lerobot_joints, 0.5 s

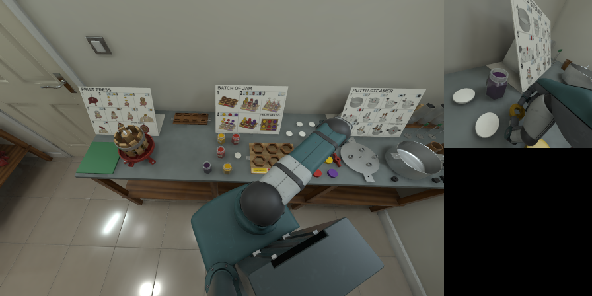R joints 74 82 56 -1 34, 298 -714 26, 37 -8 -93, -17 -98 1, 16, tips 17 25 107, 17 67 108, 6 44 65. Torso joints 753. Base. Head -25 58. Camera 2 143 891, 48 -22 -85, -42 -91 0
{"j1.pos": 73.9, "j2.pos": 81.6, "j3.pos": 56.1, "j4.pos": -0.6, "j5.pos": 33.5, "grip.pos": 17, "thumb_x.pos": 17.2, "thumb_y.pos": 24.8, "thumb_z.pos": 106.6, "index_x.pos": 17.2, "index_y.pos": 67.1, "index_z.pos": 107.9, "middle_x.pos": 6.5, "middle_y.pos": 44.4, "middle_z.pos": 65.0, "t1.pos": 753.4, "forward.pos": 0.0, "left.pos": 0.0, "turn_left.pos": 0.0, "pan.pos": -24.6, "tilt.pos": 58.1}

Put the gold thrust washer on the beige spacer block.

{"j1.pos": 65.6, "j2.pos": 66.1, "j3.pos": 89.9, "j4.pos": -18.4, "j5.pos": 33.5, "grip.pos": 1, "thumb_x.pos": 17.2, "thumb_y.pos": 26.8, "thumb_z.pos": 105.6, "index_x.pos": 18.2, "index_y.pos": 62.6, "index_z.pos": 106.3, "middle_x.pos": 6.5, "middle_y.pos": 44.3, "middle_z.pos": 65.7, "t1.pos": 753.4, "forward.pos": 0.0, "left.pos": 0.0, "turn_left.pos": 0.0, "pan.pos": -24.6, "tilt.pos": 58.0}
